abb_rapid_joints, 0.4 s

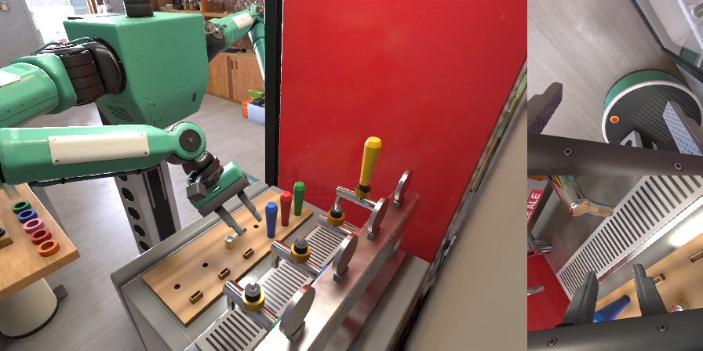R joints 96 67 -110 131 -128 57 -57, 534 -261 1016, 55 16 -82, -58 -64 -51, 38. L joints 40 100 -91 130 -122 46 -109, 245 481 832, 1 -1 -100, 48 -88 1, 110. Torso joints 701. Base. Camera 780 -648 1431, -39 74 -55, 88 47 -1
T_ROB_R: MoveAbsJ [95.8,67.0,-110.0,130.7,-128.5,56.5,-56.6], vmax, fine, tool0;
T_ROB_R: g_MoveTo 37.9;
T_ROB_L: MoveAbsJ [39.6,100.4,-91.5,130.0,-122.4,46.3,-108.7], vmax, fine, tool0;
T_ROB_L: g_MoveTo 110.0;
Set_torso [701.2];
Set_base [0.0,0.0,0.0];

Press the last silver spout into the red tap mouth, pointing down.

T_ROB_R: MoveAbsJ [91.6,69.7,-108.1,131.0,-123.0,49.9,-47.7], vmax, fine, tool0;
Set_base [-0.1,0.0,0.0];
